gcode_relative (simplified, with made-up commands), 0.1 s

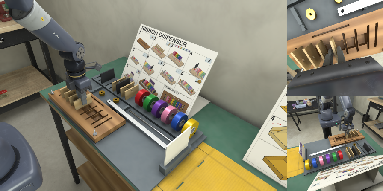R 430 124 65, 0 -1 -100, 0 -100 1, 16. Base. Camera 121 -549 637, 55 56 -61, 72 -70 1

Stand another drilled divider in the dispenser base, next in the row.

G91 G1 X0.5 Y0.0 Z3.2
